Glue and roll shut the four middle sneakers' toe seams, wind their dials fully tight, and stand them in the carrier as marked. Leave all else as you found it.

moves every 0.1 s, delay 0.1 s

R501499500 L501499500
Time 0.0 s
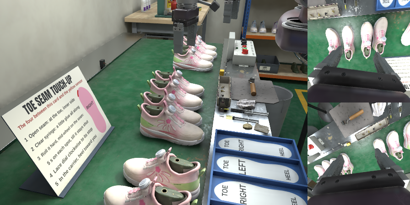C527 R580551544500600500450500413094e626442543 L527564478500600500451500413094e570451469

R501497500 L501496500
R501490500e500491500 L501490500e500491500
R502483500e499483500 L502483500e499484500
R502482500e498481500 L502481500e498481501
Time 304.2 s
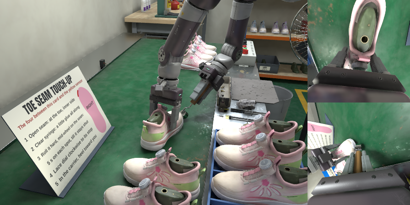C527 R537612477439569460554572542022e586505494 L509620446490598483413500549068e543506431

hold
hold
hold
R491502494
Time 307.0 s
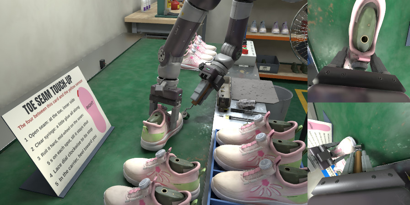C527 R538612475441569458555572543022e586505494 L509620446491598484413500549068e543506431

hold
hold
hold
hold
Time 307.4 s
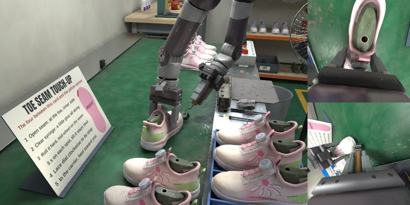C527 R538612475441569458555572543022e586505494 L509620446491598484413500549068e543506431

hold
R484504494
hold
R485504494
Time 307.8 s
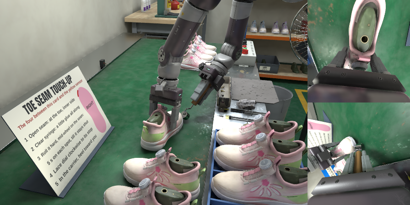C527 R538612475442569458555572543022e586505494 L509620446491598484413500548068e543506431

hold
hold
hold
hold
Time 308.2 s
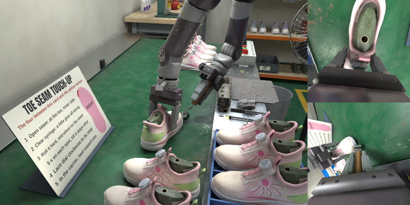C527 R538612475441569458555572543022e586505494 L509620446491598484413500548068e543506431

hold
hold
hold
R484504494
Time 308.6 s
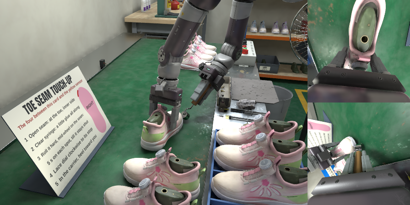C527 R538612475441569458555572543022e586505494 L509620446491598484412500548068e543506431

hold
R485504494
hold
hold
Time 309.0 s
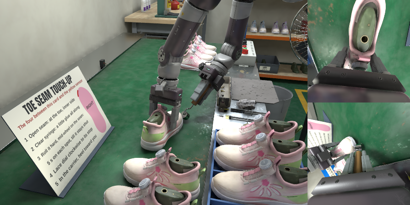C527 R538612475441569458555572543022e586505494 L509620446491598484412500548068e543506431

hold
hold
hold
hold
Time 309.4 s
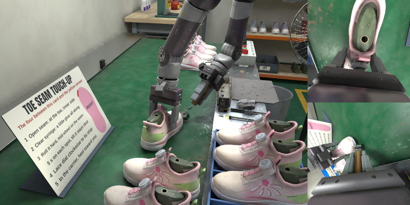C527 R538612475441569458555572543022e586505494 L509620446491598484412500548068e543506431

hold
hold
hold
hold
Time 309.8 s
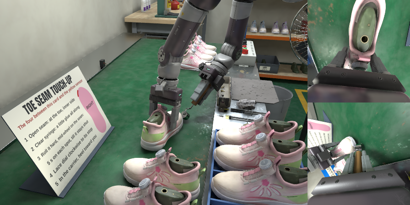C527 R538612475441569458555572543022e586505494 L509620446491598484412500548068e543506431

R484504494
hold
R485504495
hold
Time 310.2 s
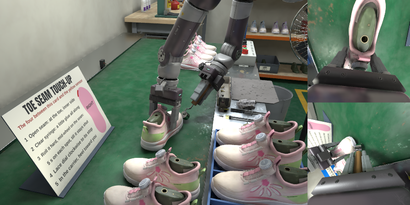C527 R538612475442569458555572543022e586505494 L509620446491598484412500548068e543506431

R485504494
R484504494
hold
R485504495
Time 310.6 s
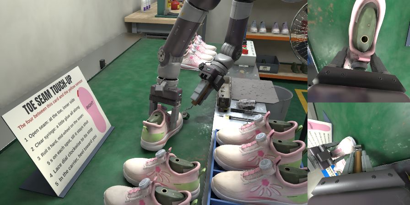C527 R538612475442569458555572543022e586505494 L509620446491598484412500548068e543506431

hold
R485504494
hold
hold
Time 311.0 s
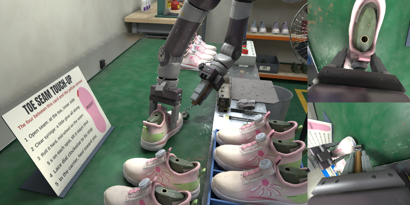C527 R538612475441569458555572543022e586505494 L509620446491598484412500548068e543506431

hold
hold
hold
hold
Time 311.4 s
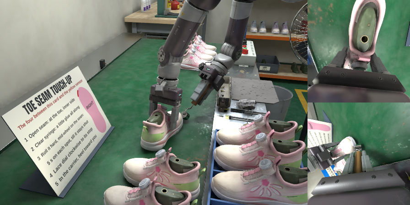C527 R538612475441569458555572543022e586505494 L509620446491598484412500548068e543506431

hold
hold
hold
hold
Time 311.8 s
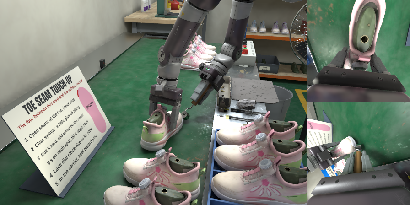C527 R538612475441569458555572543022e586505494 L509620446491598484412500548068e543506431

R484504494
hold
hold
R489502497
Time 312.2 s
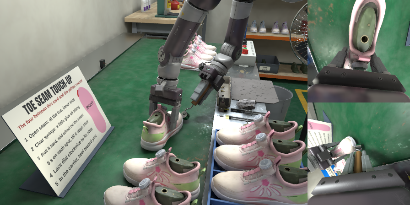C527 R538612475442569458555572543022e586505494 L509620446491598484412500548068e543506431

R494501500
R499500505
R504498508
R503500505500501502500
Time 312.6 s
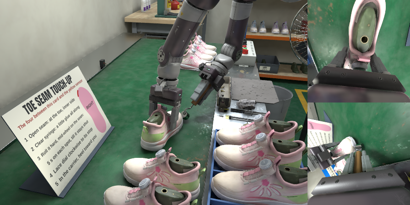C527 R538612476439567458553574542022e587506496 L509620446491598485413500549068e543505431

R498502500
R491503496
R490502494
R488502493
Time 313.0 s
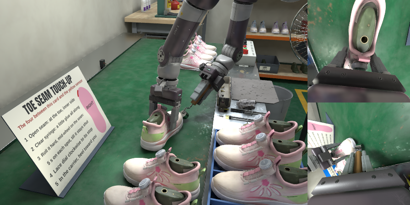C527 R538612477439567458553574542022e587506495 L509620446491598484413500549068e543505431

R487502492
R487503493
R487503493
hold
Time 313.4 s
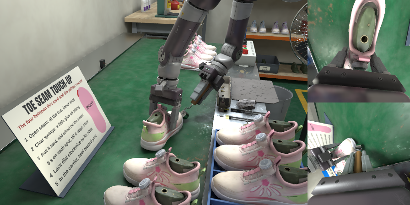C527 R537612476440569459554572542022e586505494 L509620446490598483413500549068e543506431

hold
hold
hold
hold
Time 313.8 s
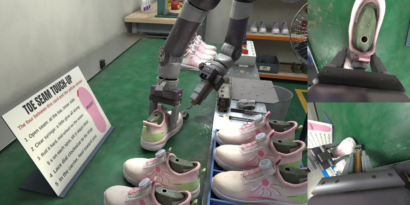C527 R538612476441569459555572543022e586505494 L509620446491598484413500549068e543506431

hold
hold
hold
hold
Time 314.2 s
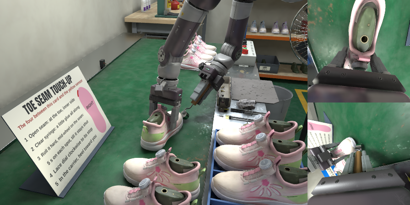C527 R537612476441569459555572543022e586505494 L509620446491598484413500549068e543506431

R491502498
R495500501
R501499505
R504498507
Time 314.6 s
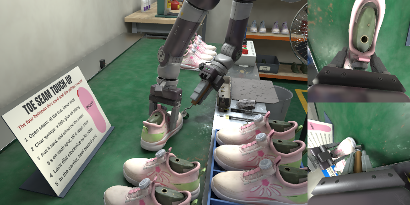C527 R537612476440568458554573542022e587505495 L509620446491598485413500549068e543505431

R503501504
R497503499
R491503495
R490502493
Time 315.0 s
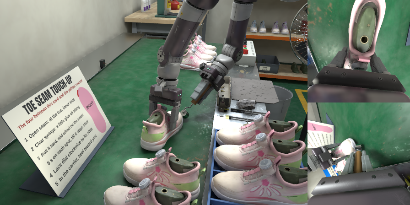C527 R537612477438567458552574542022e587506496 L509620446491598485413500549068e543505431

R488502492
R487503492
R488503492499499502500
hold
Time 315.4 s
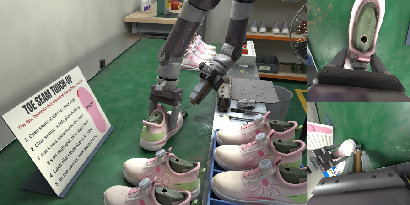C527 R537612477439569460555573542022e586505494 L509620446490598483413500549068e543506431

R489504491
hold
hold
hold
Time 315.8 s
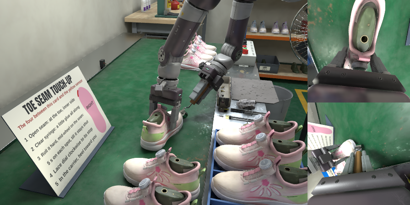C527 R537612477439569461555572542022e586505494 L509620446490598484413500549068e543506431

hold
hold
hold
hold
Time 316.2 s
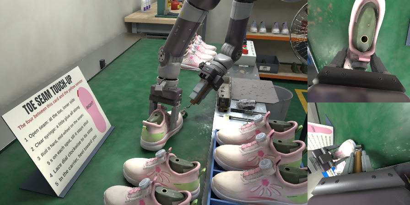C527 R537612477439569461555572542022e586505494 L509620446490598484413500549068e543506431

R488504491
hold
hold
hold
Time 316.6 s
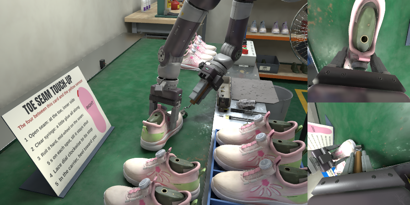C527 R537612477439569461555572542022e586505494 L509620446490598484413500549068e543506431

hold
hold
hold
hold
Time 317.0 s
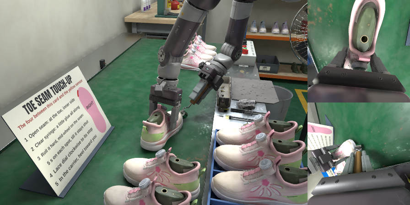C527 R537612477439569461555572542022e586505494 L509620446490598484413500549068e543506431

hold
hold
hold
hold
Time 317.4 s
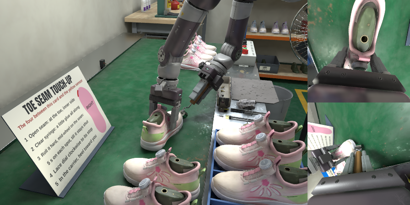C527 R537612477439569461555572542022e586505494 L509620446490598484413500549068e543506431

hold
hold
hold
hold
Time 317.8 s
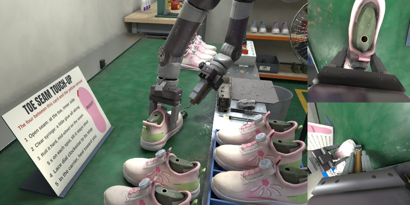C527 R537612477439569461555572542022e586505494 L509620446490598484413500549068e543506431

hold
hold
hold
hold
